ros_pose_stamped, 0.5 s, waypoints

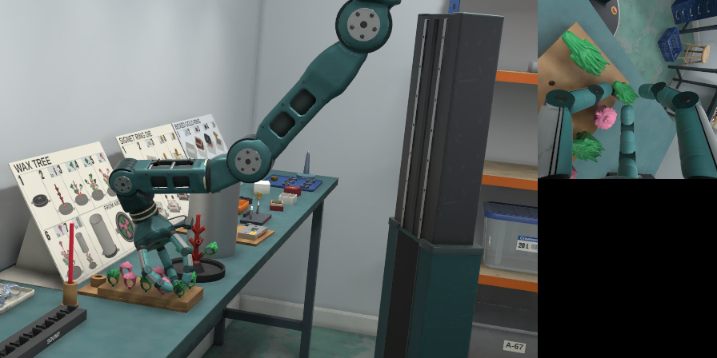R 402 -88 57, -39 53 -75, 21 85 49, 33, tips 0 -31 153, 22 13 153, -15 9 152. Base. Camera 567 1388 570, -22 -96 -19, -97 21 8
pose: {position: {x: 0.4023, y: -0.0879, z: 0.0569}, orientation: {x: -0.048, y: -0.934, z: -0.273, w: 0.223}}
gripper: {position: 0.0327}
thumb: {thumb_x: 0.0000, thumb_y: -0.0309, thumb_z: 0.1526}
index: {index_x: 0.0220, index_y: 0.0127, index_z: 0.1527}
middle: {middle_x: -0.0152, middle_y: 0.0088, middle_z: 0.1522}
base: {forward: 0.0000, left: 0.0000, turn_left: 0.000}

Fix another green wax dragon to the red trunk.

pose: {position: {x: 0.4024, y: -0.0880, z: 0.0569}, orientation: {x: -0.046, y: -0.933, z: -0.279, w: 0.221}}
gripper: {position: 0.0197}
thumb: {thumb_x: 0.0000, thumb_y: -0.0233, thumb_z: 0.1525}
index: {index_x: 0.0149, index_y: 0.0085, index_z: 0.1528}
middle: {middle_x: -0.0098, middle_y: 0.0060, middle_z: 0.1523}
base: {forward: 0.0003, left: 0.0000, turn_left: 0.000}
